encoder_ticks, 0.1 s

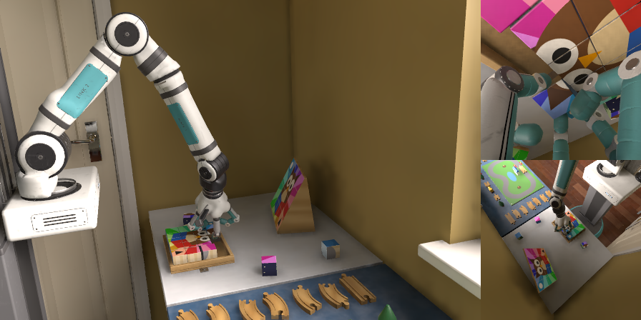R joints 1 35 123 51 33 -137, 484 98 57, 1 42 -91, -1 91 42, 37, tips 0 -31 147, 26 -8 108, 13 20 147, -14 20 147, -25 -8 108. Torso joints 632. Base. Camera 258 -1185 631, 24 93 -27, 96 -26 -6
2060,2443,3450,2626,2419,485,37,0,-31,147,26,-8,108,13,20,147,-14,20,147,-25,-8,108,632,0,0,2048

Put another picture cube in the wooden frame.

2057,2450,3448,2634,2414,478,22,0,-17,141,26,-8,108,12,10,144,-13,9,143,-25,-8,108,632,0,0,2048
